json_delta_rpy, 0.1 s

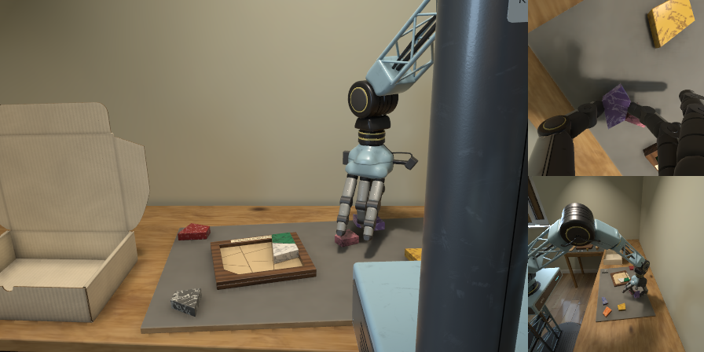R 772 109 64, -4 2 -100, -89 45 4, 36, tips 0 -31 175, 30 108 170, 0 29 178, -30 108 169. Base. Camera -297 301 544, 94 4 -33, 3 -100 -5

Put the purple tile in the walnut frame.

{"arm": {"position": {"x": -4.2, "y": 7.9, "z": 3.5}, "grip": 0.14, "thumb": {"thumb_x": 0.0, "thumb_y": 2.1, "thumb_z": -0.7}, "index": {"index_x": 0.0, "index_y": -2.7, "index_z": 1.1}, "middle": {"middle_x": 0.0, "middle_y": -2.0, "middle_z": -1.5}, "ring": {"ring_x": 0.0, "ring_y": -2.6, "ring_z": 1.6}}}
